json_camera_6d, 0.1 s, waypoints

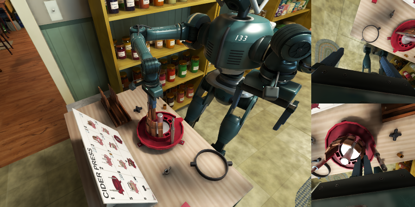R -12 7 773, 4 74 67, -53 -55 65, 6. L 289 31 468, 4 75 66, -67 -47 57, 110. Base. Camera 1438, -4 -75 -66
{"right": {"position": [-0.012, 0.007, 0.773], "rotation": [-0.848, 0.379, -0.370, -0.528, -0.549, 0.648], "gripper": 0.006}, "left": {"position": [0.289, 0.031, 0.468], "rotation": [-0.737, 0.471, -0.484, -0.675, -0.469, 0.570], "gripper": 0.110}, "base": [0.000, 0.000, 0.000]}

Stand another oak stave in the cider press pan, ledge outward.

{"right": {"position": [-0.012, 0.015, 0.780], "rotation": [-0.848, 0.380, -0.370, -0.528, -0.548, 0.648], "gripper": 0.000}, "left": {"position": [0.288, 0.031, 0.468], "rotation": [-0.737, 0.465, -0.490, -0.674, -0.470, 0.569], "gripper": 0.110}, "base": [0.000, 0.000, 0.000]}
